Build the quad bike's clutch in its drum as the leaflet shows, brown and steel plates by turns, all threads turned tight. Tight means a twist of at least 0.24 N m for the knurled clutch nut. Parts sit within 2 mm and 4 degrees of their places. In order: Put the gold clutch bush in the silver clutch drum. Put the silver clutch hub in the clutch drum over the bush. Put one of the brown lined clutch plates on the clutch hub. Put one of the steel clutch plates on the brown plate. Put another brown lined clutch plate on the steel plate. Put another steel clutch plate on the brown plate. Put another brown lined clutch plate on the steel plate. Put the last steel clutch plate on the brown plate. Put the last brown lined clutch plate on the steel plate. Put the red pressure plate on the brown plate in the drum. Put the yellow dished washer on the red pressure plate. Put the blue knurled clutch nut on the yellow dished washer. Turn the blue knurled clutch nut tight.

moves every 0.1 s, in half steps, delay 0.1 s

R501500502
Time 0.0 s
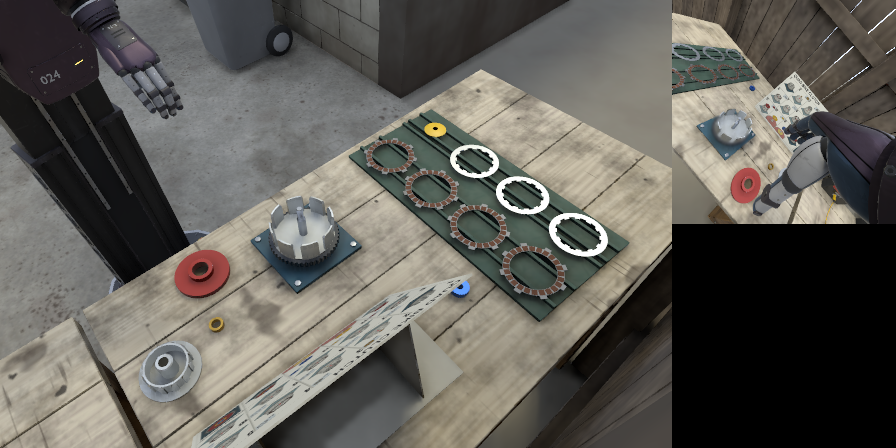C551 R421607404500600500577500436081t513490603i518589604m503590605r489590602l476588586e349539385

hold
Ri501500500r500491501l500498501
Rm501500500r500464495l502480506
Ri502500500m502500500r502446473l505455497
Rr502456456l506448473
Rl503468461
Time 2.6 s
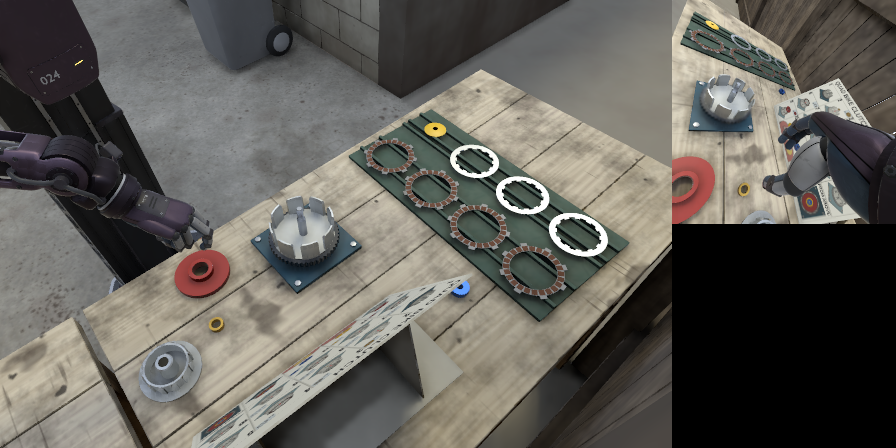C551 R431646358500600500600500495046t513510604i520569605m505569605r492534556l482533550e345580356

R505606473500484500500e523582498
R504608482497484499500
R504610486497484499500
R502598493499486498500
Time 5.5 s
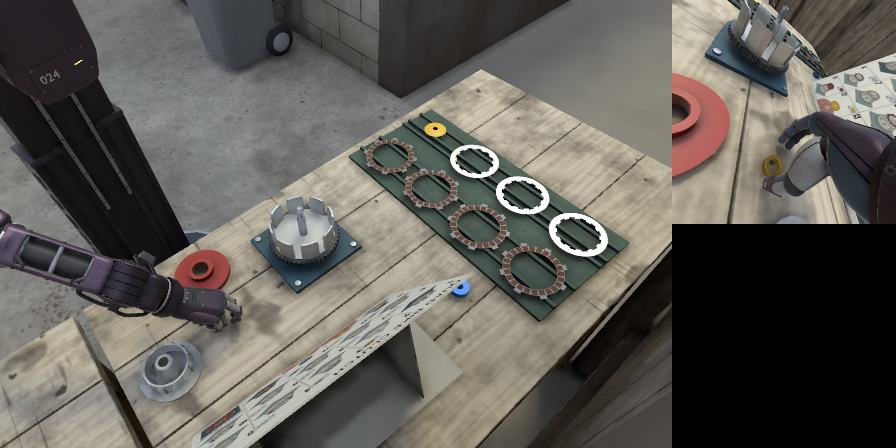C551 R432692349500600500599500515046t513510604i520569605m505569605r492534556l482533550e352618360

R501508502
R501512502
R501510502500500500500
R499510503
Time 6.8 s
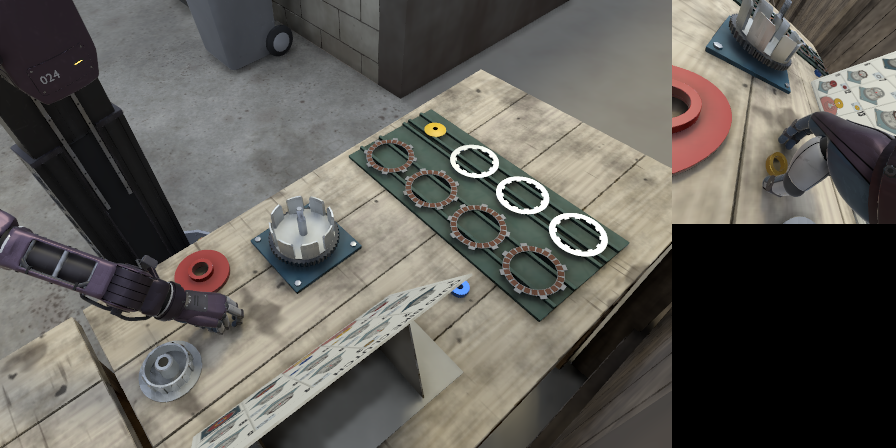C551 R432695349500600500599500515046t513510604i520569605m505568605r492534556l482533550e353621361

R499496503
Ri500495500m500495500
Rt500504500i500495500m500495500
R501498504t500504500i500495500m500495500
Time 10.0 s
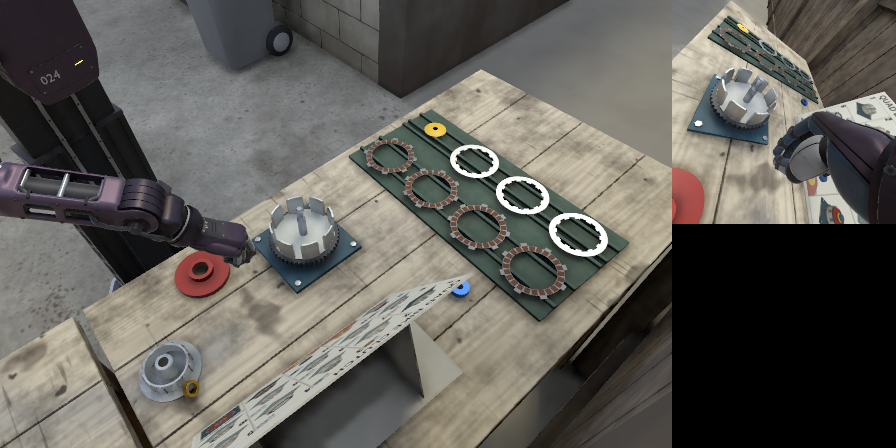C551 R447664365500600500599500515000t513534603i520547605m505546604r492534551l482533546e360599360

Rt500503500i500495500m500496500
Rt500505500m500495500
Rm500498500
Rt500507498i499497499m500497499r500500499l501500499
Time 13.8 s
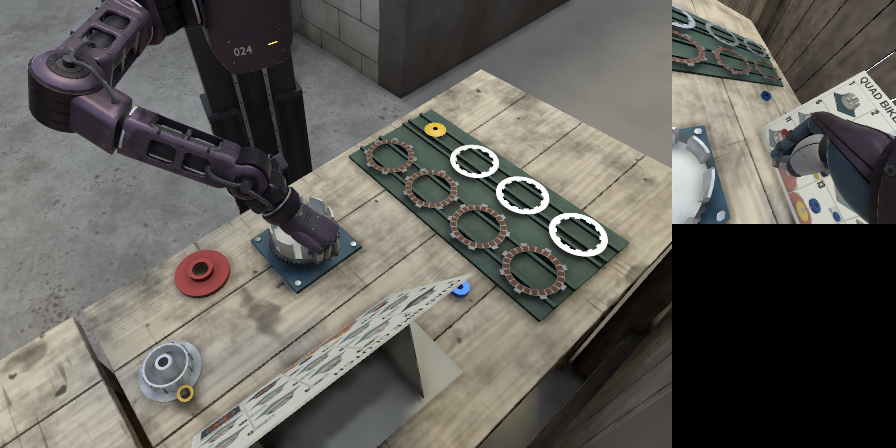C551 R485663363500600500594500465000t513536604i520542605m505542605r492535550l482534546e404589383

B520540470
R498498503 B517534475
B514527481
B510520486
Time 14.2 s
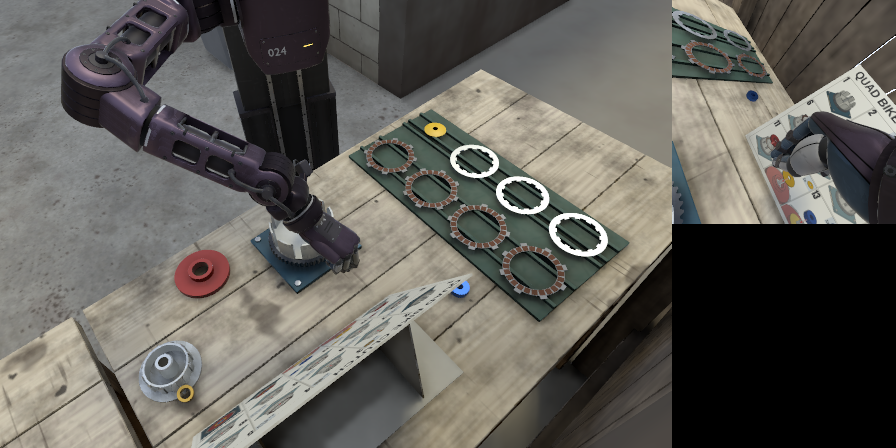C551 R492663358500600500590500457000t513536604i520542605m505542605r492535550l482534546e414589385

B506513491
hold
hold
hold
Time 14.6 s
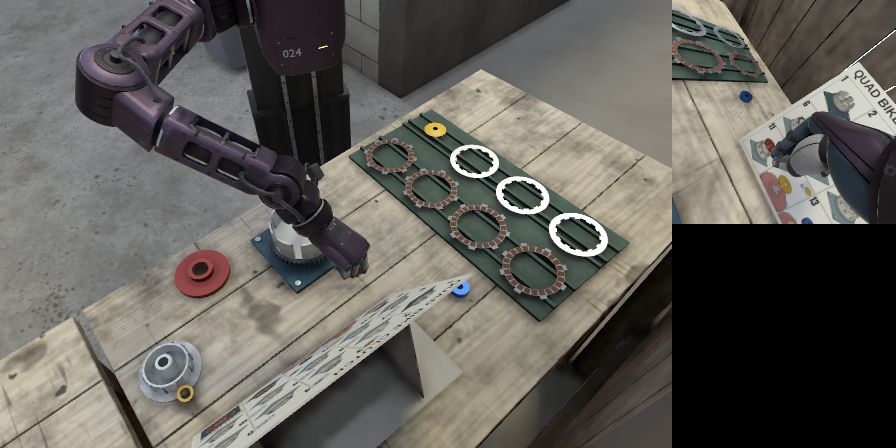C551 R495663356500600500589500454000t513536604i520542605m505542605r492535550l482534546e417589385

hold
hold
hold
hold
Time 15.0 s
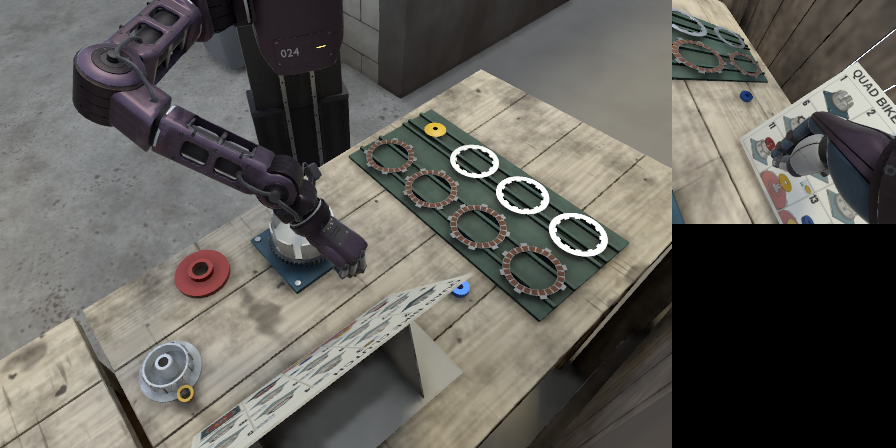C551 R495663356500600500589500454000t513536604i520542605m505542605r492535550l482534546e417589385

hold
R495492504499512502500i499498499m500499499
R491484503498522503500t500497500i500504501m500505501r500500501l500500501
R477478506498532503500t500484500i501514501m500516501r500499502l501499502
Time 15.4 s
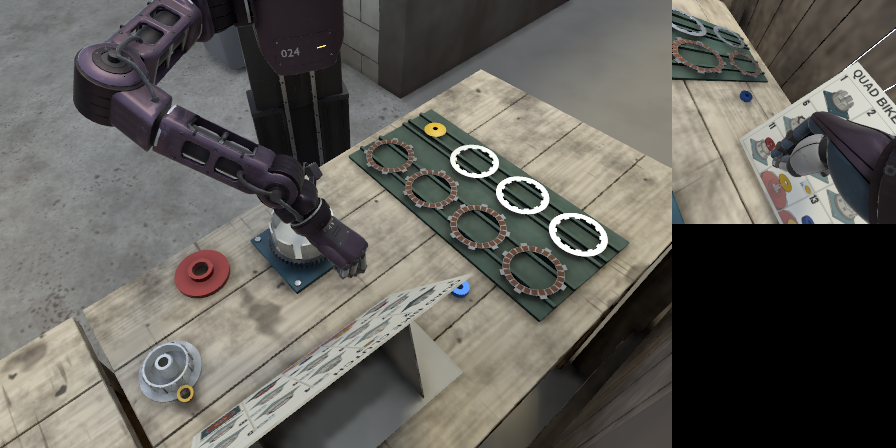C551 R494663356500600500588500452000t513536604i520542605m505542605r492535550l482534546e417589385

R461478504498536503500t500476500i500521500m500522501r500498503l500499503
R441482505497540505500i500520499m500519499r500499503
R429484504498540506500m500511499
R417490501498538506500l500500501e445494523
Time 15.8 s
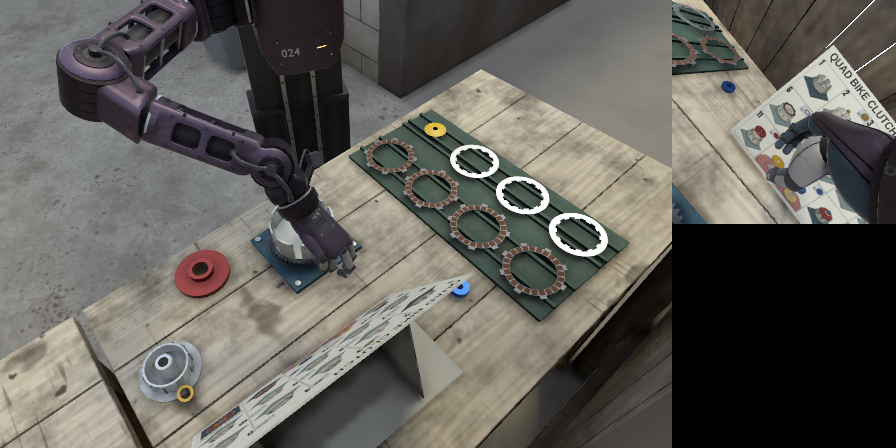C551 R487659357497600498574501433033t513516604i520561606m505562606r492533553l482533548e410588387

R410494496499538504500r500501501e439494528
R403498489500538507500l501500501e443498529
R400502482500538507500e448502529
R400508472500538507500r500500501
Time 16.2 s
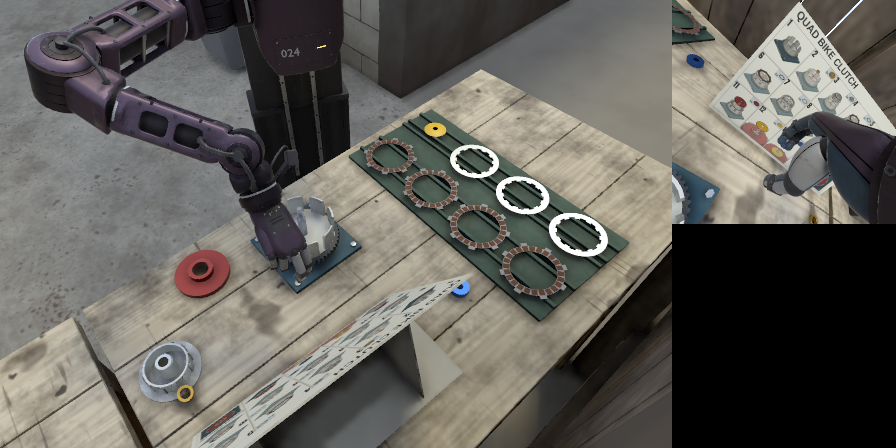C551 R469658355494600499553503415042t513512604i520567605m505567605r492534555l482533550e399588392

R404512463501538506500
R408514450501540506500
R412518441501540506500
R420522432501540506500e501508498
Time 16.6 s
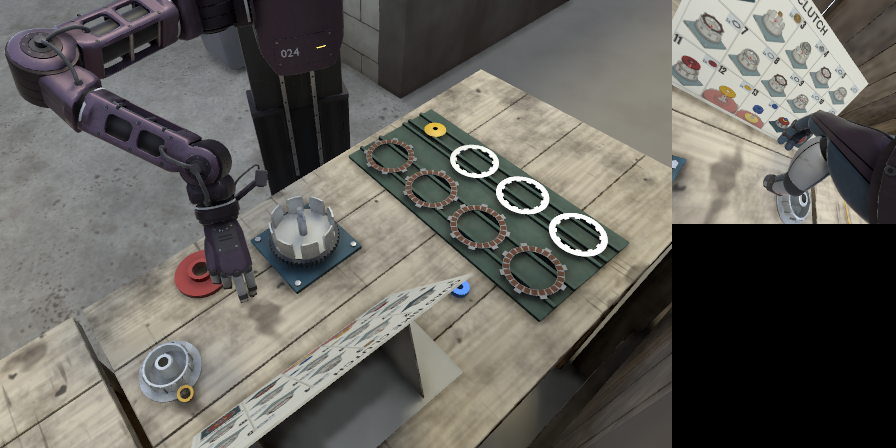C551 R449660348490599502529505404042t513512604i520567605m505567605r492534556l482533550e390589397

R428528428501538506500e516510487
R438532425501538506500e530514477
R445534425501538506500
R453538428501540506500
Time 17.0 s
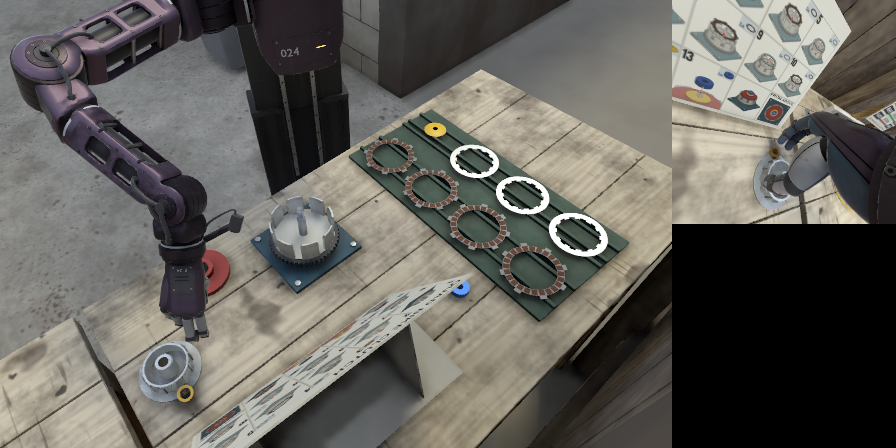C551 R434665334488599507502507400042t513512604i520567605m505567605r492534556l482533550e392591396

R462542435501540506500
R472548446501538506500
R480550459501536506500
R488546475502532504500
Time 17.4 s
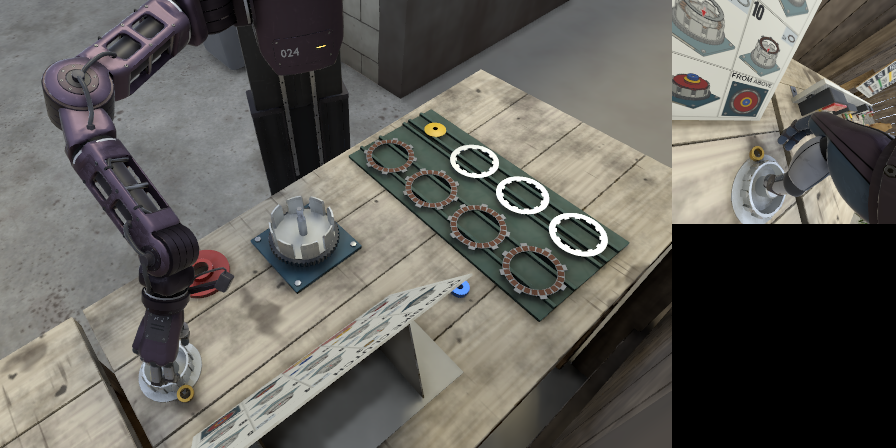C551 R425674321487598512475509404042t513512604i520567605m505567605r492534556l482533550e402598390

R496536488500524503500
R502520497500514503500
hold
R503500502
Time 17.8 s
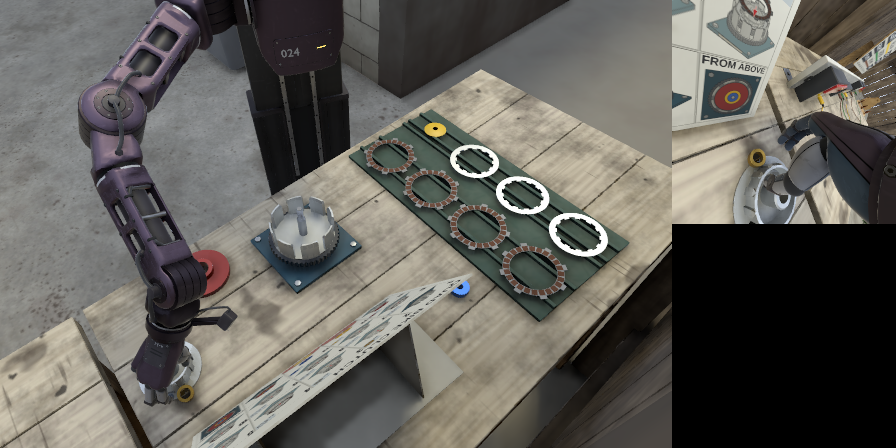C551 R423681317488598516459509409042t513512604i520567605m505567605r492534556l482533550e411605387

hold
hold
R505520496499502504500
R508542489501502508500
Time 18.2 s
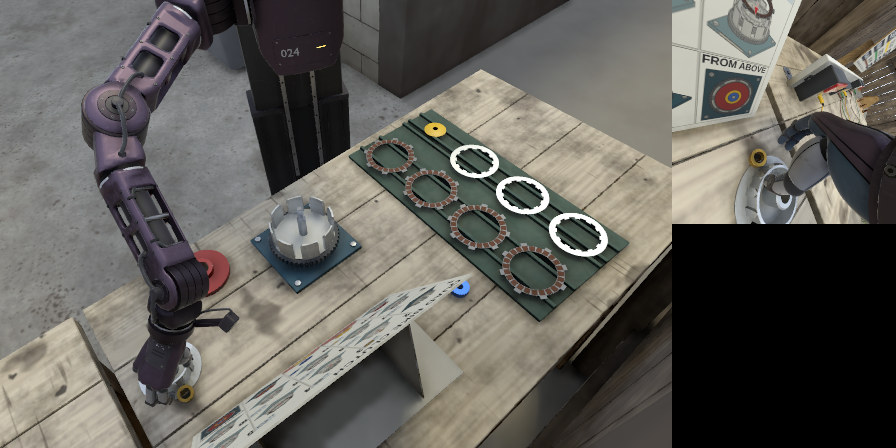C551 R423682317487598516458509410042t513512604i520567605m505567605r492534556l482533550e412605387

R508554491
R507546497
R500528503
R499510504
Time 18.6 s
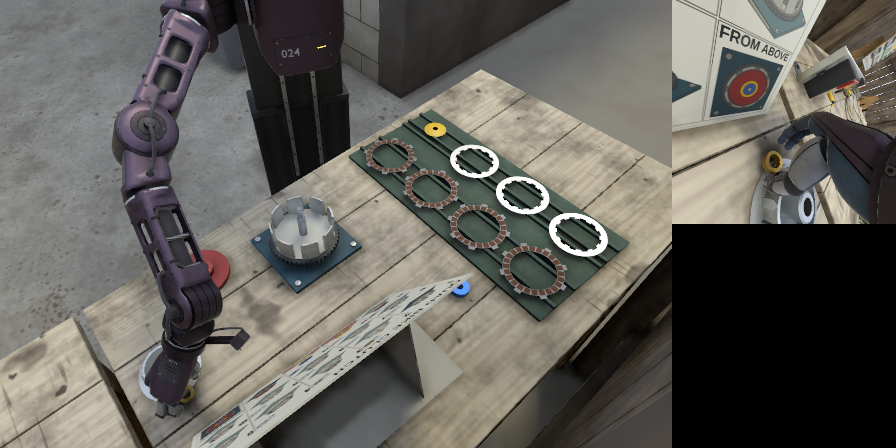C551 R424691315484597517457509410042t513512604i520567605m505567605r492534556l482533550e419613386

hold
hold
R502498501
hold
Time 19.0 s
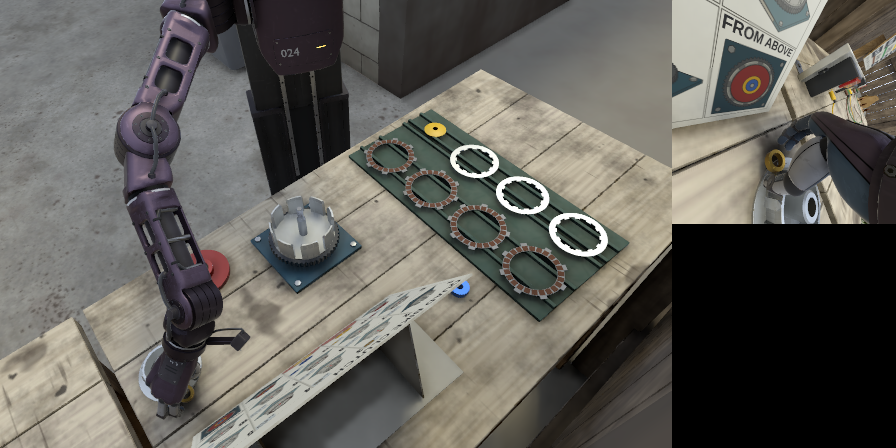C551 R424692316484597517457509410042t513512604i520567605m505567605r492534556l482533550e420614386

hold
R500500503
R500504503
R503506502
R503508502
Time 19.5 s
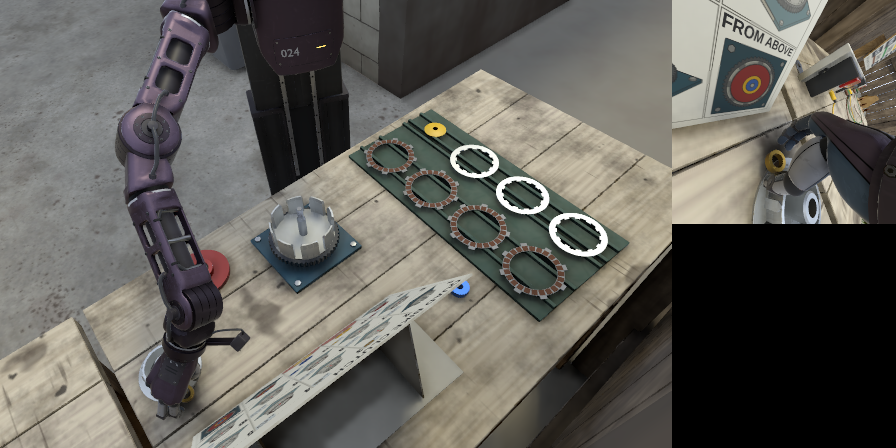C551 R424693316484597517457508410042t513512604i520567605m505567605r492534556l482533550e420615386

R503506502
hold
hold
Rt500505500i500495500m500495500
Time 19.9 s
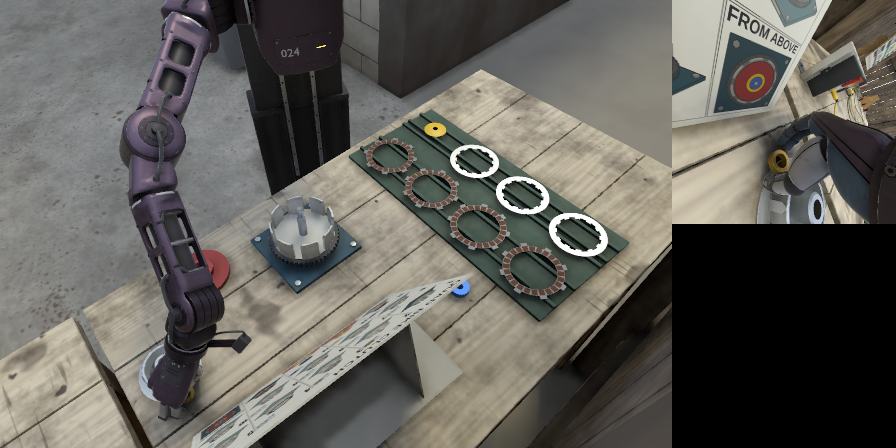C551 R424694316484597517457508410042t513512604i520567605m505567605r492534556l482533550e421616386

hold
Rt500505500i500495500m500495500
Rt500504500i500495500m500495500
Rt500504500i500495500m500495500
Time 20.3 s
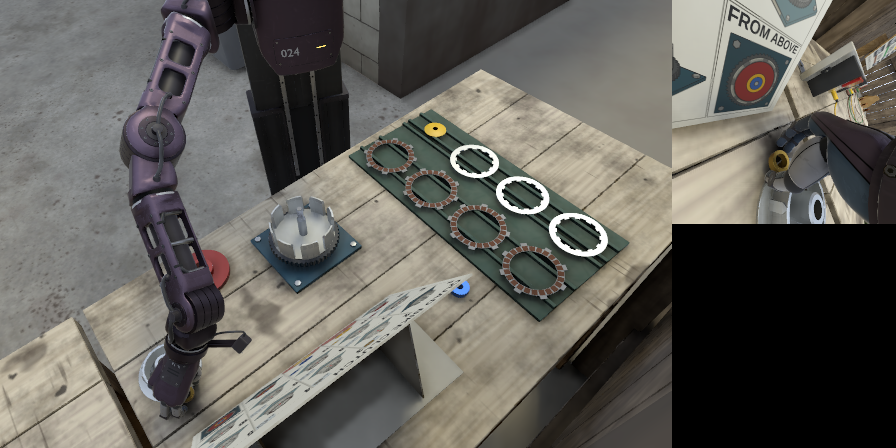C551 R424694315484597517457508410032t513517604i520562605m505561605r492534556l482533550e421616386

Ri500495500m500495500
Rt500503500i500495500m500495500
R500498503t500503500i500495500m500495500
Rt500504500i500495500m500500501
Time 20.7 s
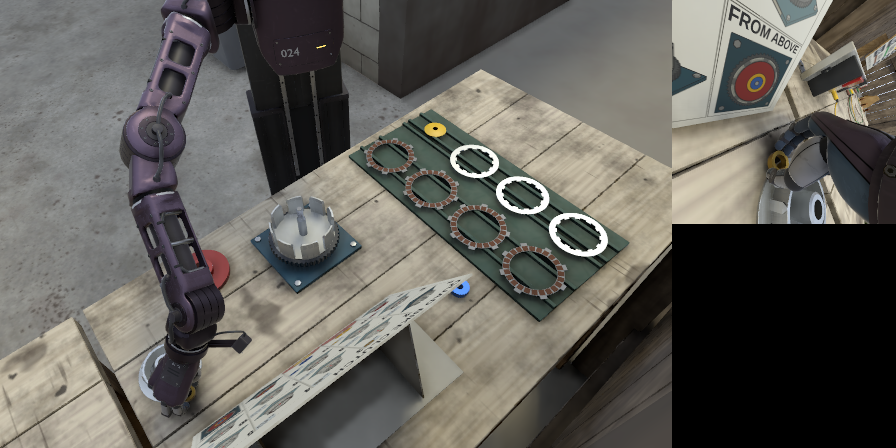C551 R424694316484597517457508410023t513520604i520556605m505556605r492534556l482533550e421616386

Rt500499500i500495500m500501500
Ri500495500
Rt500504500i500499500m500497499
Rt501512498i499497499m500494498r500500498l500500499
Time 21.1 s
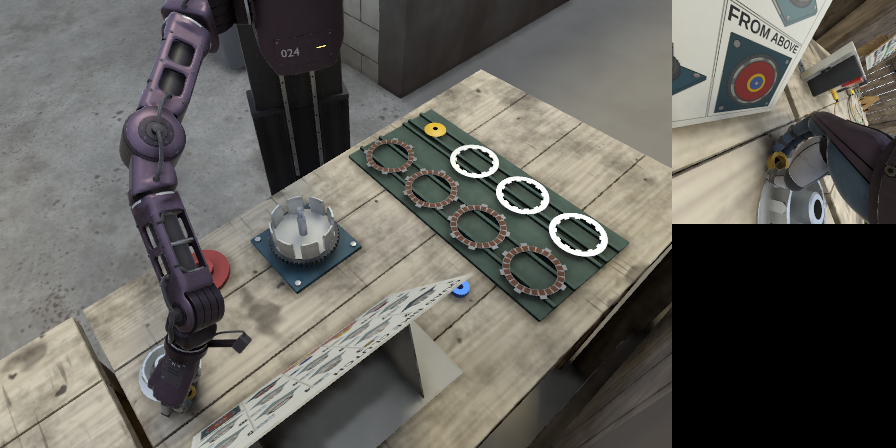C551 R424694316484597517457508410022t513519605i520551606m505556605r492534556l482533550e421616386

Rt501514497m500494498l500500498
Rt500510497r500500497
Rt500511497i499495498m499494498l501500498
Rt500512497i499494498m499493498r500500498l501500498
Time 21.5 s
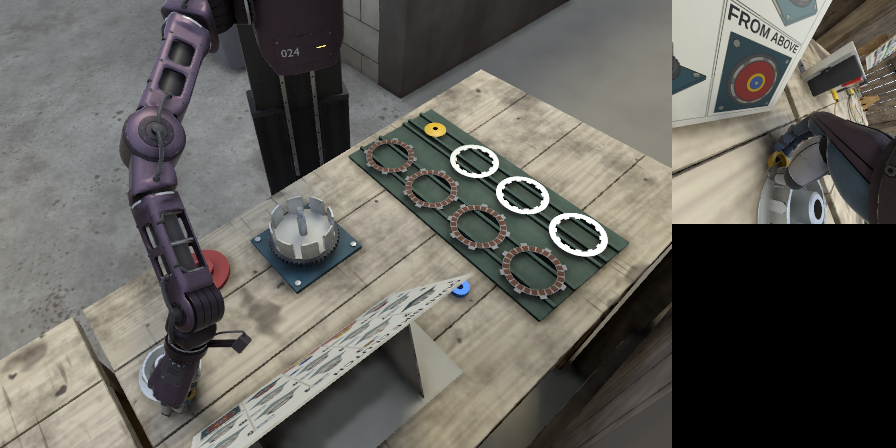C551 R424694316484597517457508410019t513522604i520552606m506555605r492534553l482533548e421616386

Rt501513497r500500498
Rr500500498l500500498
Ri499494498m500492497r500500498l500500498
R500480503t501514496r500500498
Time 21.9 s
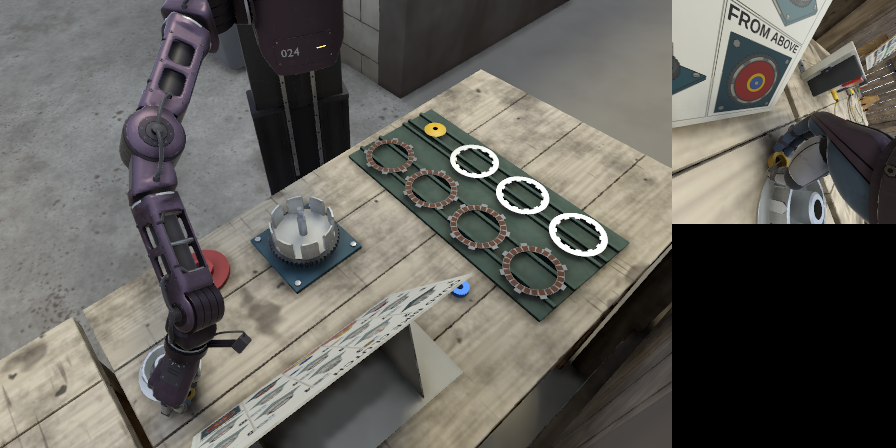C551 R424694316484597517457508410018t513522604i520551605m505555605r492534551l483533546e421616386

R500448503r500500498l500500498e476454496
R500412503r500501498e466428493
R500390503500502500500t500515496i499493498m500491497l500501499
R500390503t501517495i499492497m500490496
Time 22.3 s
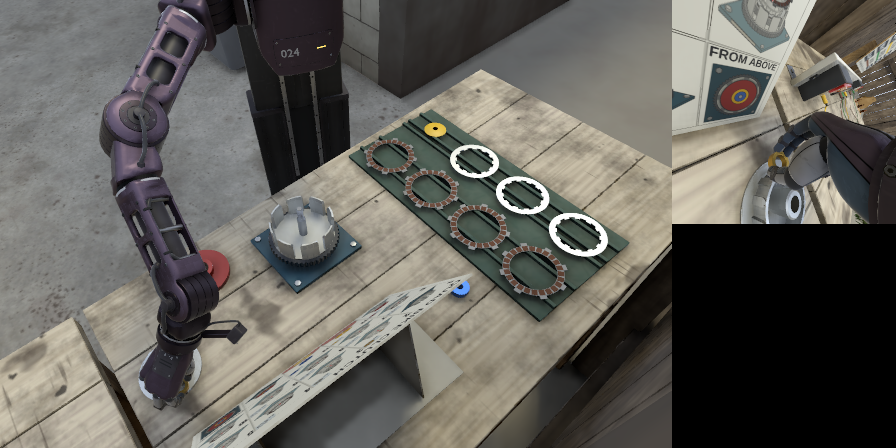C551 R424683316484597516457508410018t513522604i520551605m505555605r492534548l482533544e417609385

R500410503r499501499
R502440501l500501499
R503470502
hold
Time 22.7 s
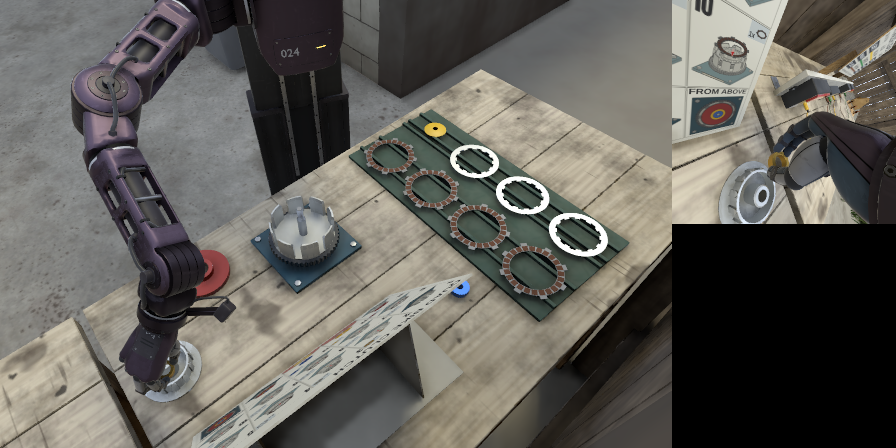C551 R424667315484597517456508410018t513522604i520551605m505555605r491535548l482534543e412598386

hold
Rr500501499
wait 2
R500494503
R500482503e503482500
R502466501e503464500
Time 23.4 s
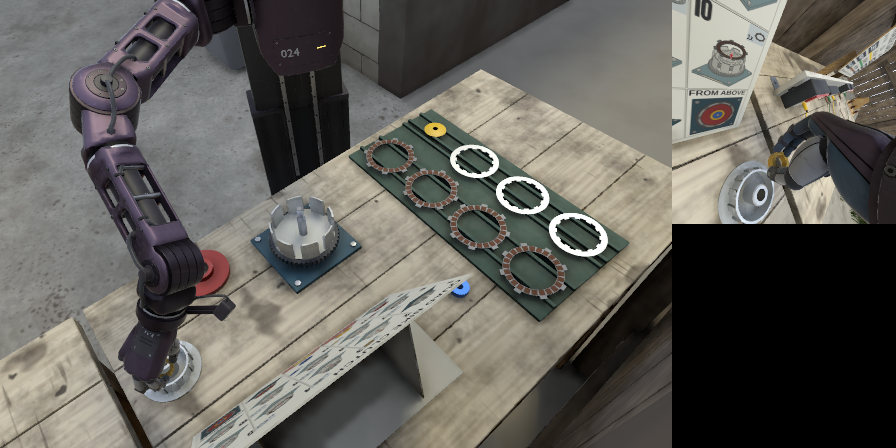C551 R424667316484597517456508410018t513522604i520551605m505555605r491536547l482535543e411597386

R503450502e503452500
R502444504e497452500
R500444503e496452502
R500450503e497456500
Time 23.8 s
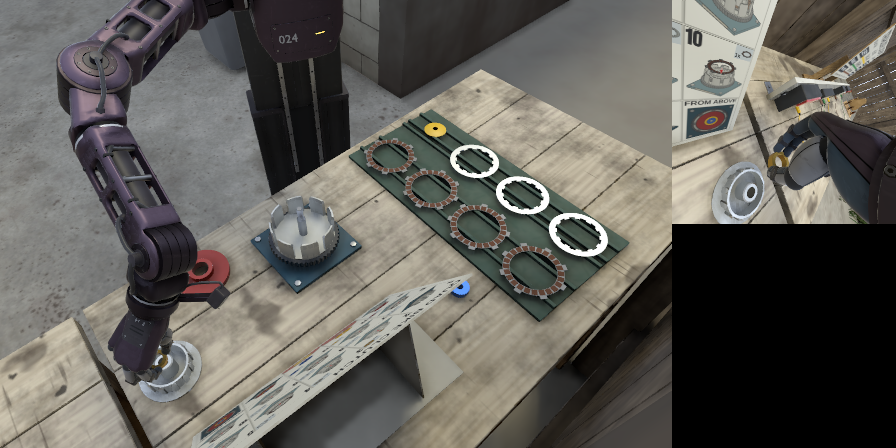C551 R424657316484597517456508410018t513522604i520551605m505555605r491536547l482535543e412589386

R500456503e500458500
R502452501e500454500
R502458504e503454500
R502468504e501466498
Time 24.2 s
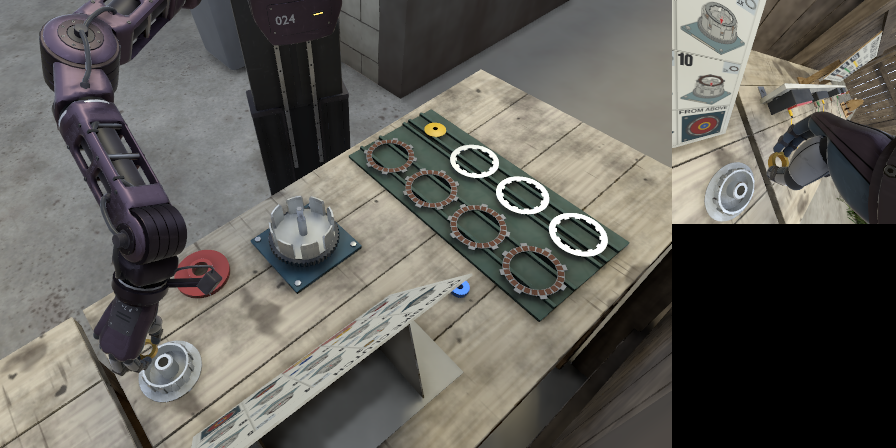C551 R424648315484597517456508410018t513522604i520551605m505555605r491536547l482535543e411580386

R502486504
hold
hold
hold
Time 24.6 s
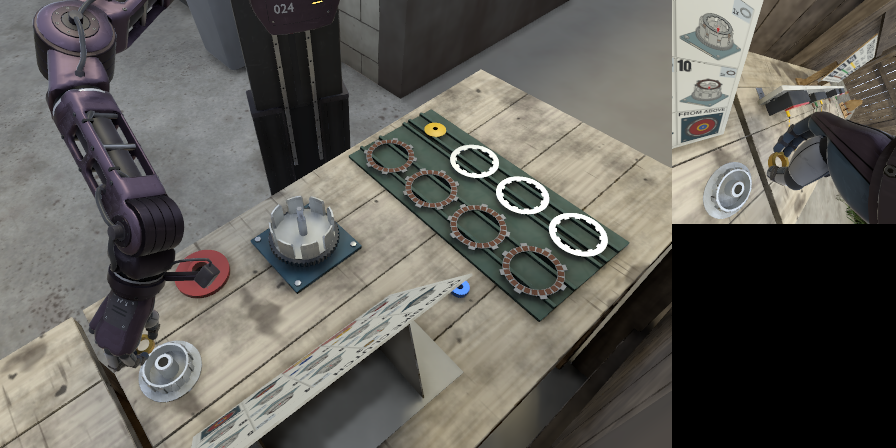C551 R424646316484597517456508410018t513522604i520551605m505555605r491536547l482535543e412575386

hold
R505488506498488499500
R512482511497476498500t500518495i499494498
R528476519495466497500
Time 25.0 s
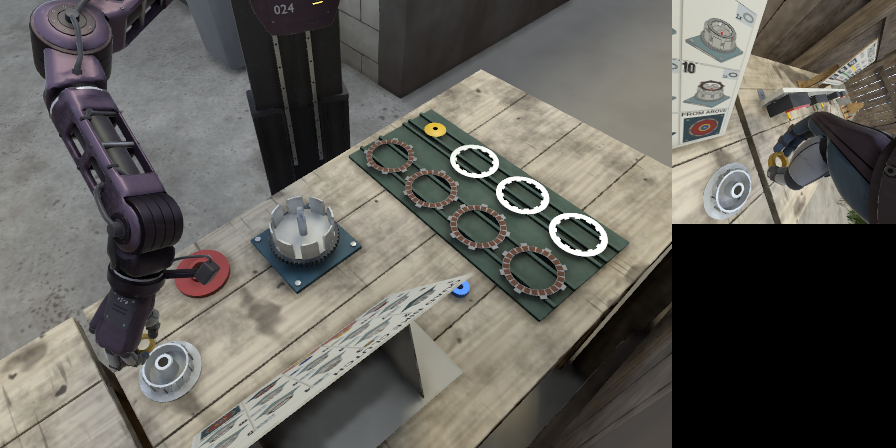C551 R425644316484597516461508408018t513522604i520551605m505555605r491536547l482535543e411575386

R544476528496462495500
R560480539496460495500
R572484547498460496500e476480513
R581490559499460494500e484482509
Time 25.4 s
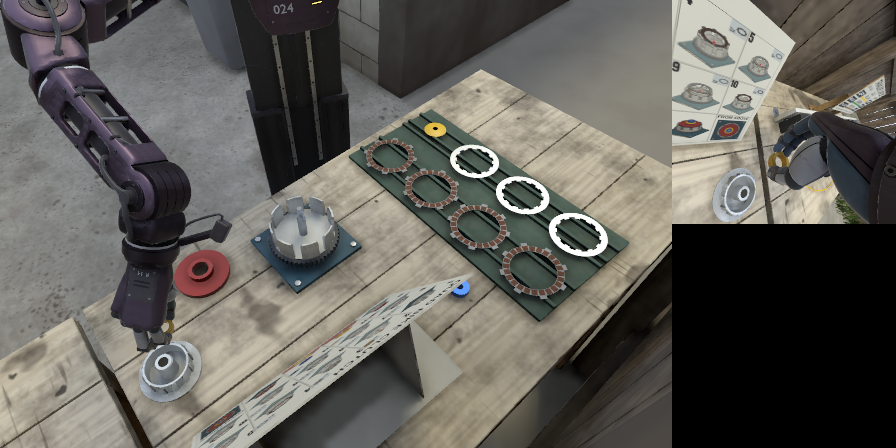C551 R433641321484598508486506401018t513522604i520551605m505555605r491536547l482535543e404571389

R587492568499460494500e487482508
R587496578499460494500e488490506
R583500584499462494500e492496504
R580506592500462493500e489502505
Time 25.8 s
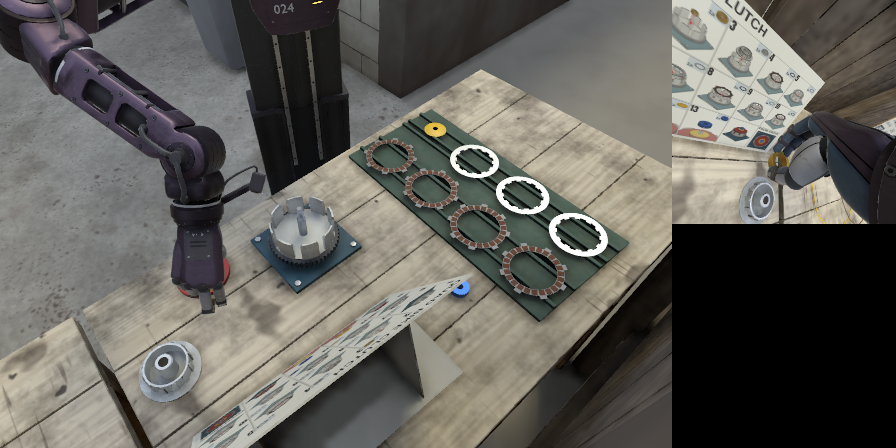C551 R450640334485599503514505401018t513522604i520551605m505555605r491536547l482535543e401568391

R572508596500462493500e489504505
R561512601500462493500e489508505
R552516607502462494500e489510505
R542522612502462494500e483516507
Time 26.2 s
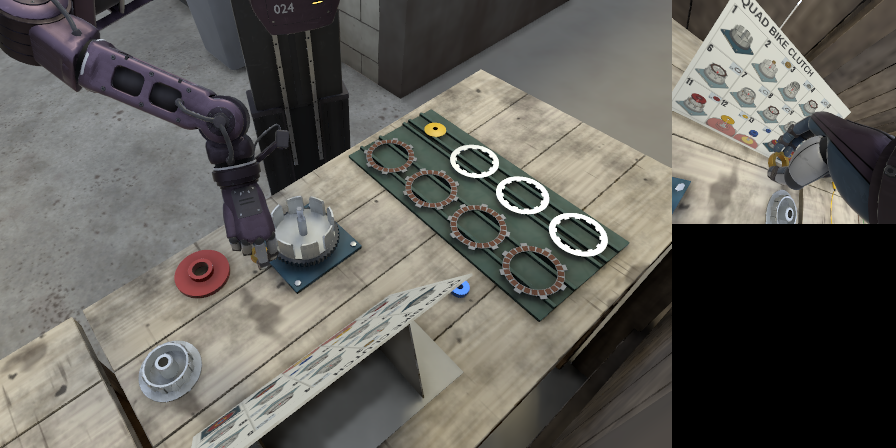C551 R464642353489599499539503408018t513522604i520551605m505555605r491536547l482535543e400568391

R536524613502462494500e487520505
R526530613502460494500
R519532609505460493500
R512540601505460493500
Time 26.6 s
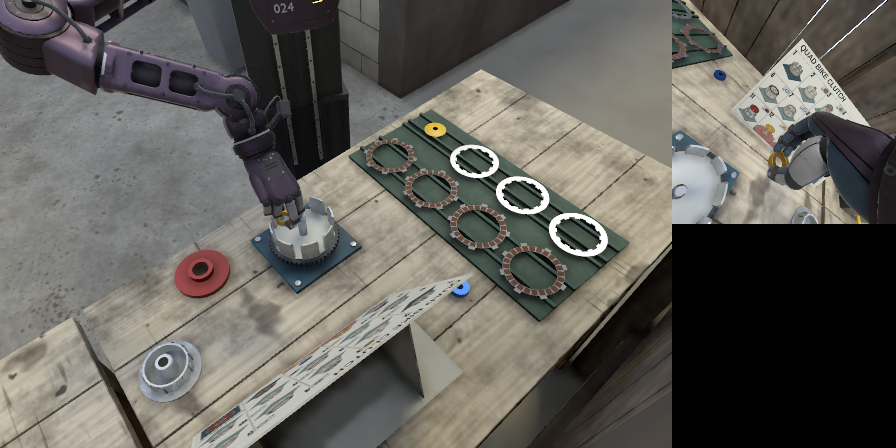C551 R470647375494600497562501422018t513522604i520551605m505555605r491536547l482535543e397572392

R509542589503460495500
R506548572503460495500
R503550556503462495500e481544516
R502544536503466495500
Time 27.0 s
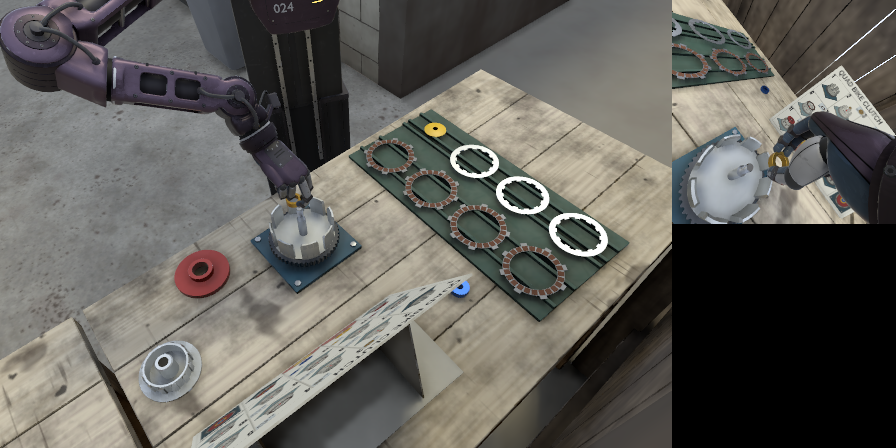C551 R472656391498600498581500442018t513522604i520551605m505555605r491536547l482535543e394580394

R500534517502474497500
R501520506
hold
hold
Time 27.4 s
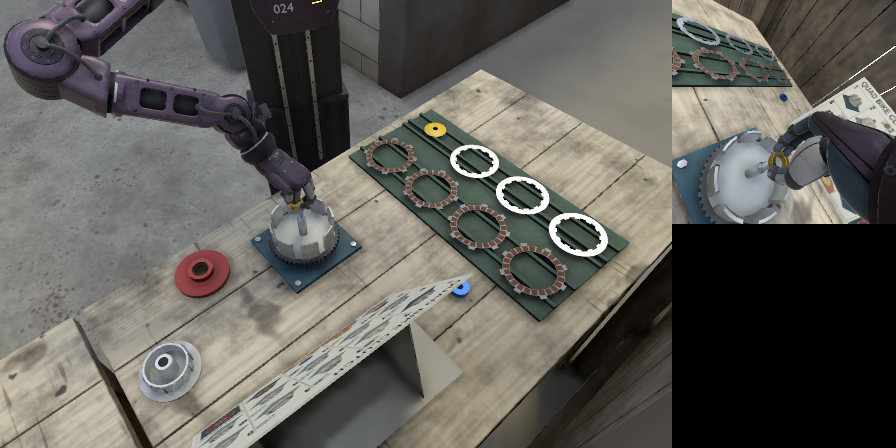C551 R472662394500600499589500454018t513522604i520551605m505555605r491536547l482535543e393585396

hold
hold
R504500501503500500500
R506502502504500501500
R506506502
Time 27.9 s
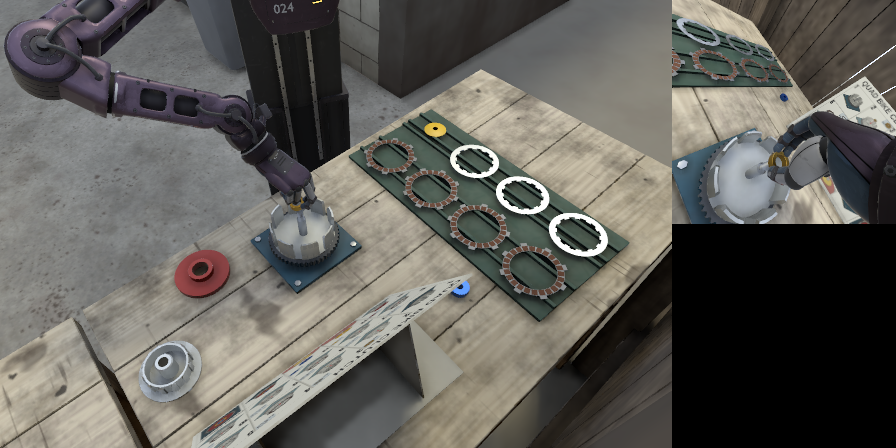C551 R472662394500600500589500454018t513522604i520551605m505555605r491536547l482535543e393585396

R504508501502500501500
R503512502t502518494i498494498
R500512503
R500512503
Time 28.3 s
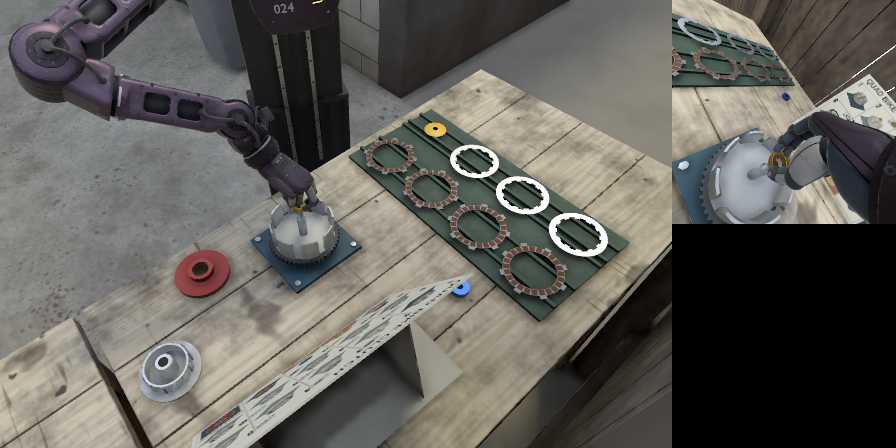C551 R472664394500600502589501454018t513522604i520551605m505555605r491536547l482535543e394586395

R502512501
R503512502
R503512502
R502512501
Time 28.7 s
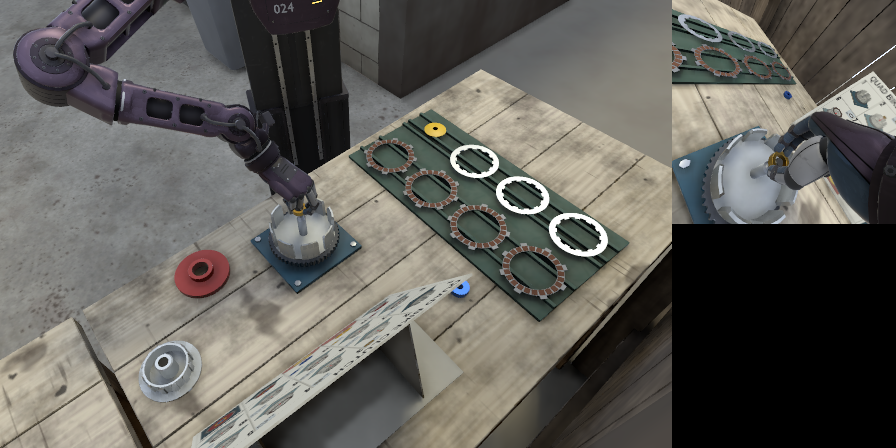C551 R472666395500600502589501454018t514523604i519551605m505555605r491536547l482535543e394588395

R502512501t500517495i499493498
R502510501
R502510501
R502512501
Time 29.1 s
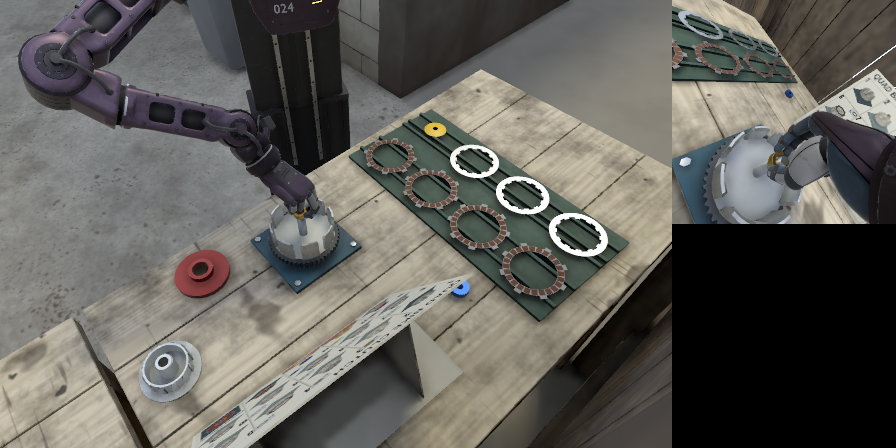C551 R472669394500600502589501454018t513523604i519551605m505555605r491536547l482535543e395590396

R502512501
R502512501
R502512501
R502512501
